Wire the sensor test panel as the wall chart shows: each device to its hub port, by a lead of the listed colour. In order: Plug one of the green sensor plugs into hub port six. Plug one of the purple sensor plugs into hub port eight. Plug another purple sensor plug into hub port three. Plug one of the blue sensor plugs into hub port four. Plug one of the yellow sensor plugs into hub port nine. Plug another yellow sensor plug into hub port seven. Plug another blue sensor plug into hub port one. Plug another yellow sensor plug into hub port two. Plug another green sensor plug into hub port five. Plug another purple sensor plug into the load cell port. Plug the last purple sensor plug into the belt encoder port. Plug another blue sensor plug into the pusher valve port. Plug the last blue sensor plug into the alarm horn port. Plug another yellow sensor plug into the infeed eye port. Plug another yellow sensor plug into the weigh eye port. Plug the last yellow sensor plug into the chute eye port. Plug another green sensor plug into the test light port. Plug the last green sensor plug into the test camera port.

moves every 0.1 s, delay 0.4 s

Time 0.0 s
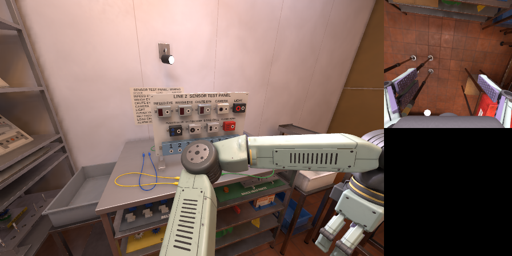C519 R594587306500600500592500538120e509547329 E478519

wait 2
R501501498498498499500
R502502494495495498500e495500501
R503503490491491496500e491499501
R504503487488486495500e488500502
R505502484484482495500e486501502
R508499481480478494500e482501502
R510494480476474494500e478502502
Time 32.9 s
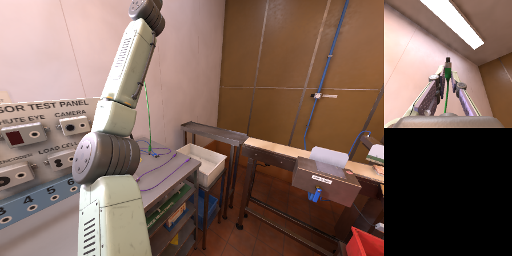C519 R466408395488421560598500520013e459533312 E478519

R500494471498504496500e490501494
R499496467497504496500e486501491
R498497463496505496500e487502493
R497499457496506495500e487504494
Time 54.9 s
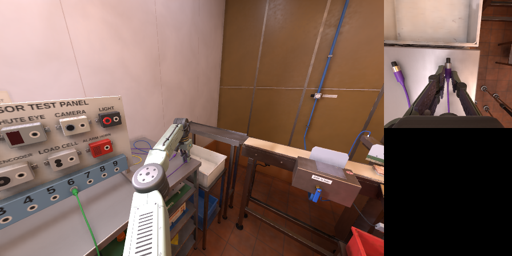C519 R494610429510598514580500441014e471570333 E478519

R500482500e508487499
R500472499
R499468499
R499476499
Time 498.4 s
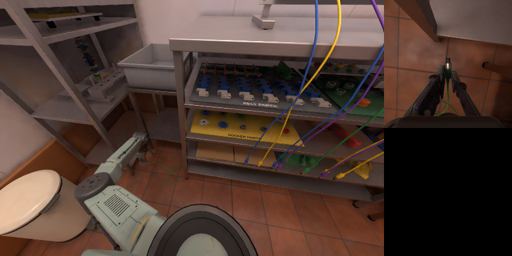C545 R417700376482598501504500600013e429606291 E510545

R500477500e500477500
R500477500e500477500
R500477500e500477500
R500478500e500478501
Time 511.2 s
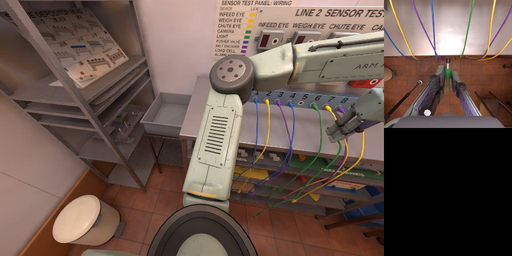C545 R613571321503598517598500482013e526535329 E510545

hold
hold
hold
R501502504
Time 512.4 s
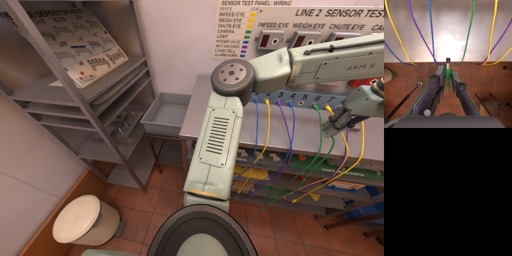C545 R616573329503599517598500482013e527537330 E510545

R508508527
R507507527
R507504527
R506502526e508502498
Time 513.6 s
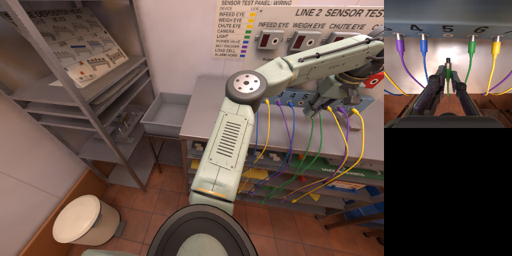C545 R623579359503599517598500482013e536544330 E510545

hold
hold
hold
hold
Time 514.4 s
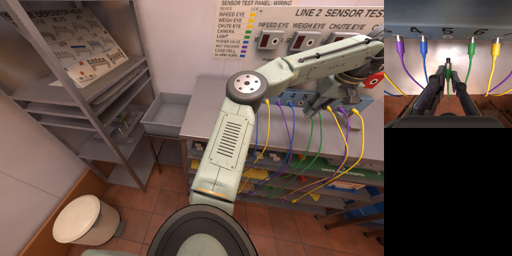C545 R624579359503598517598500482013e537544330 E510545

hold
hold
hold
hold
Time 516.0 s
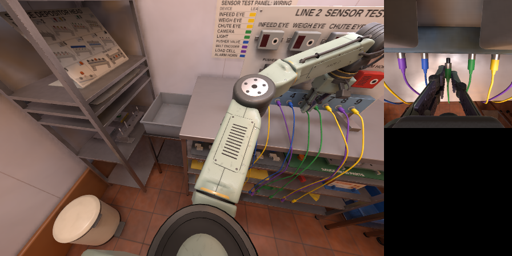C545 R625579368503599516598500481013e541545329 E510545

R502500510
R502500510
hold
hold
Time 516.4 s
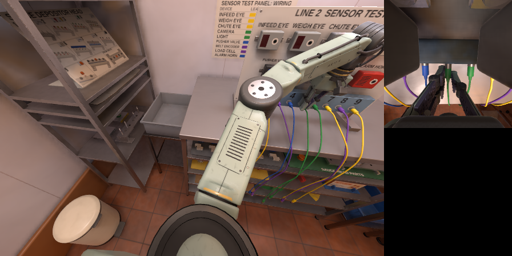C545 R625579371502599515598501481013e545546328 E510545

R500500502
R500500499
R499500498
hold
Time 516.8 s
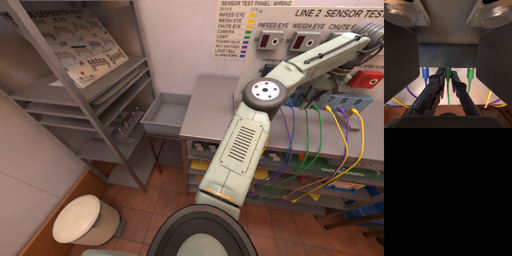C545 R626579373502599515598501481013e547546327 E510545

hold
hold
R500500500
R500500500500500500515
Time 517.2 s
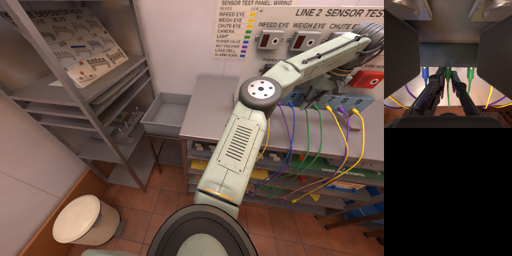C545 R626579372503599517598500481013e545546328 E510545

R500500501
hold
R500500500
R500498498
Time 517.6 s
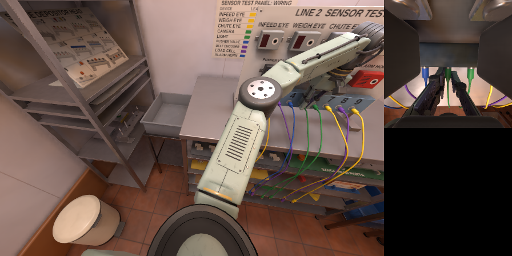C545 R626579372503599516598500481014e545546328 E510545

R499489493e498491497
R497480487
R495473477
R494474472
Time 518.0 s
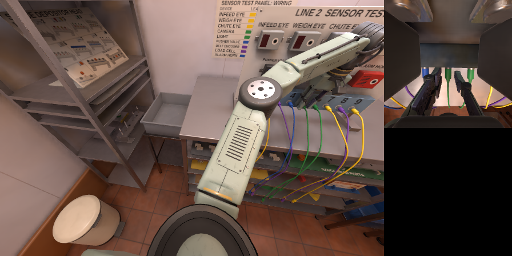C545 R626579372503599517598500481029e545546328 E510545

R496483480
hold
R500500499
hold
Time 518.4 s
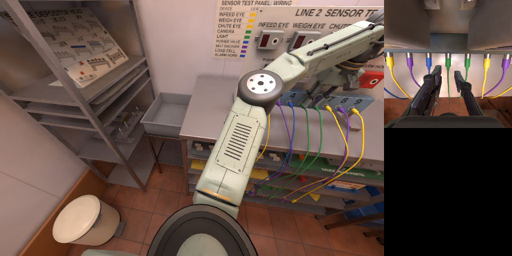C545 R624571365503599517598500481029e543542327 E510545

hold
hold
hold
hold
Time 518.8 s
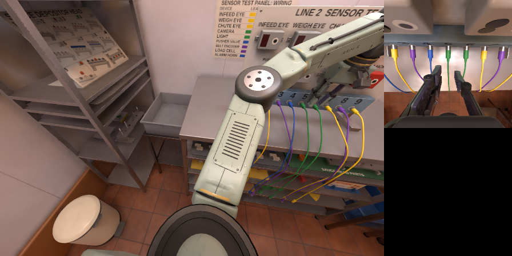C545 R624568362503599517598500481029e541540326 E510545

hold
hold
hold
hold
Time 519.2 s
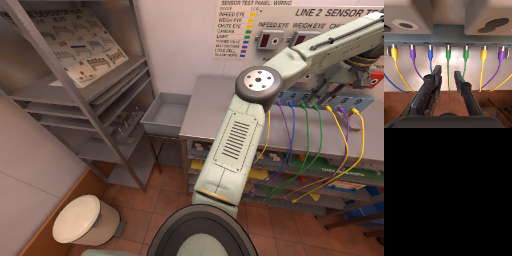C545 R624568362503599517598500481029e541540327 E510545

hold
hold
hold
hold
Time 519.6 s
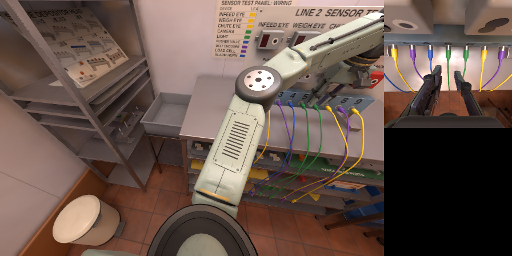C545 R624568362503599517598500481029e541540327 E510545

hold
hold
hold
hold
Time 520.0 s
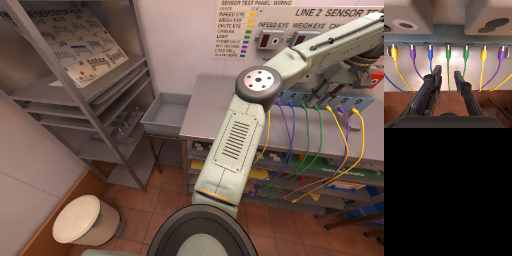C545 R624568362503599517598500481029e541540327 E510545

hold
hold
hold
hold
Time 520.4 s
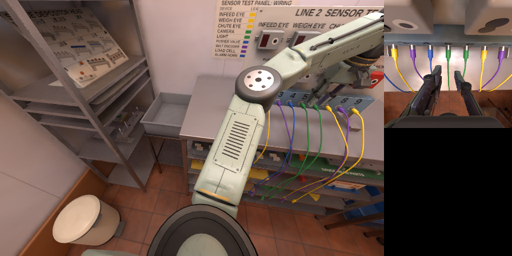C545 R624568362503599517598500481029e541540327 E510545

hold
hold
hold
hold
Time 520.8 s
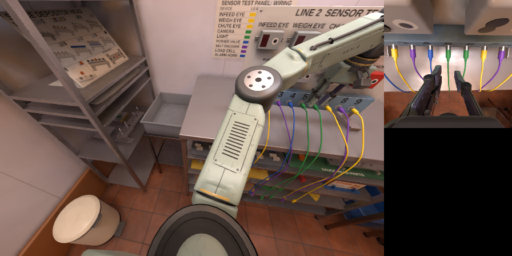C545 R624568362503599517598500481029e541540327 E510545

hold
hold
hold
hold
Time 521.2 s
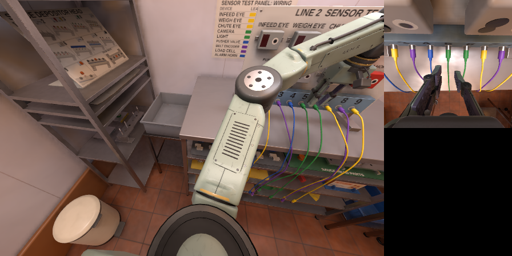C545 R624568362503599517598500481029e541540327 E510545

hold
hold
hold
hold
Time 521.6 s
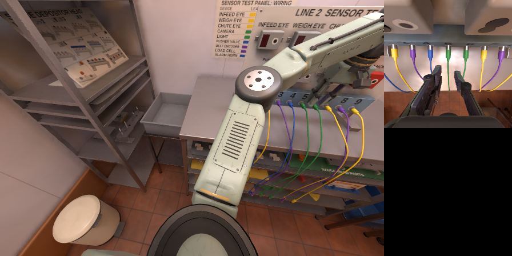C545 R624568362503599517598500481029e541540327 E510545

hold
hold
hold
hold
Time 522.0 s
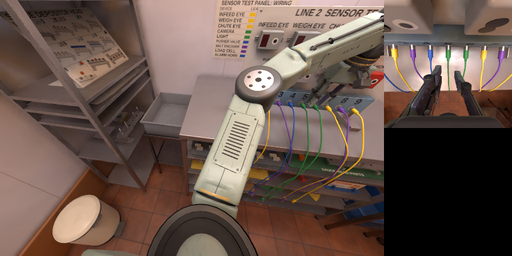C545 R624568362503599517598500481029e541540327 E510545

hold
hold
hold
hold
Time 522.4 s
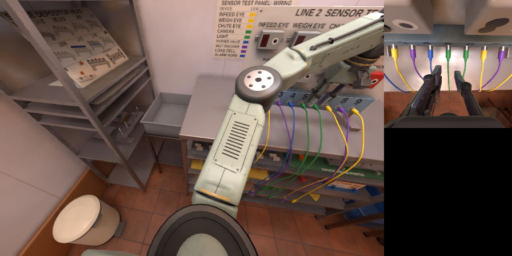C545 R624568362503599517598500481029e541540327 E510545

hold
hold
hold
hold
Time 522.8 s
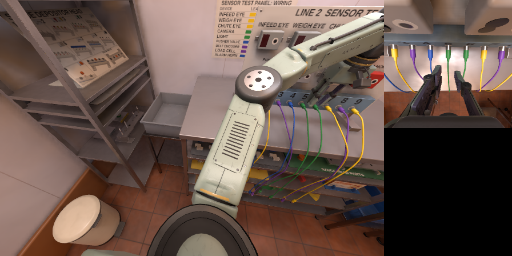C545 R624568362503599517598500481029e541540327 E510545

hold
hold
hold
hold
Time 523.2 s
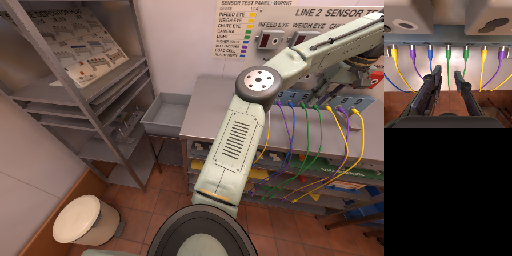C545 R624568362503599517598500481029e541540327 E510545

hold
hold
hold
hold
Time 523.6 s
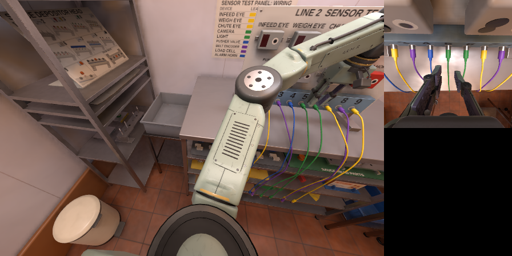C545 R624568362503599517598500481029e541540327 E510545

hold
hold
hold
hold
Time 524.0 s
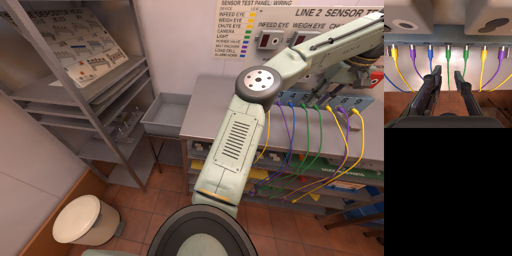C545 R624568362503599517598500481029e541540327 E510545

hold
hold
hold
hold
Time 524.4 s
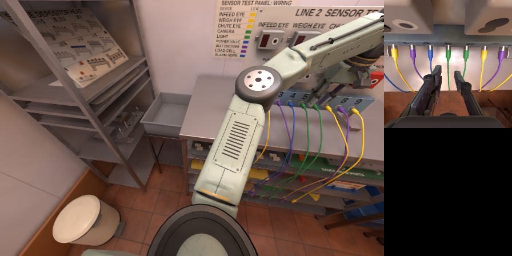C545 R624568362503599517598500481029e541540327 E510545

hold
hold
hold
hold
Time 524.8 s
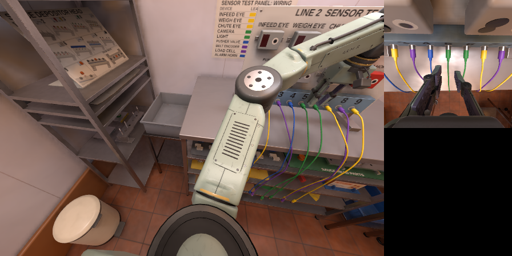C545 R624568362503599517598500481029e541540327 E510545

hold
hold
hold
hold
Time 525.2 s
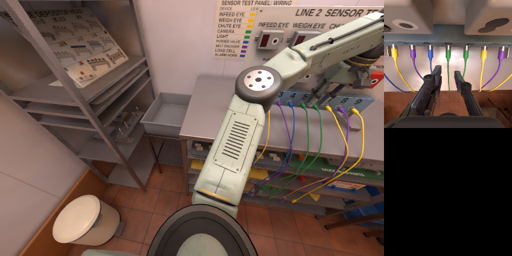C545 R624568362503599517598500481029e541540327 E510545

hold
hold
hold
hold
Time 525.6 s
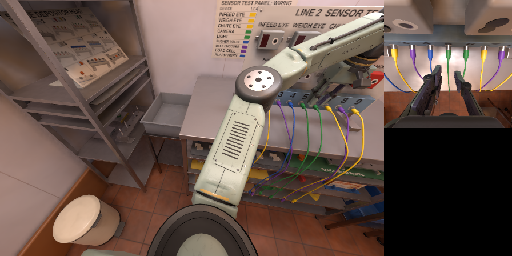C545 R624568362503599517598500481029e541540327 E510545

hold
hold
hold
hold
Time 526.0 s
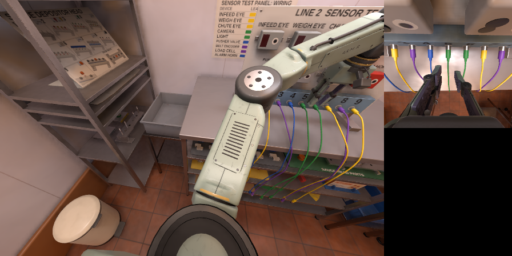C545 R624568362503599517598500481029e541540327 E510545

hold
hold
hold
B500499499
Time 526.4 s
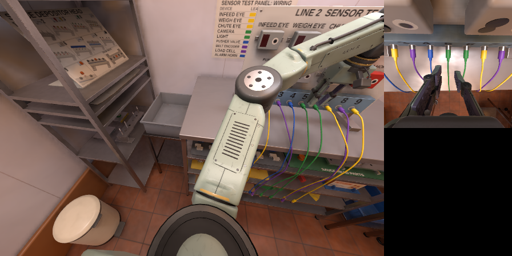C545 R624568362503599517598500481029e541540327 E510545

B499495494
B497488486
B495479476
B494471467
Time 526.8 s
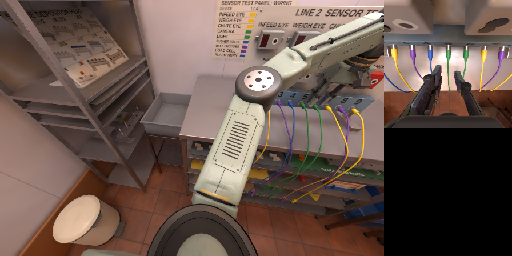C545 R624568362503599517598500481029e541540327 E510545

B493465460
B492463457
B491462456
B491464458
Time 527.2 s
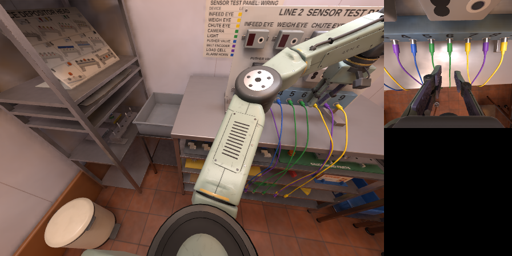C545 R624568362503599516598500481029e538540328 E510545

B492468462
B494475470
B497482479
B499492490
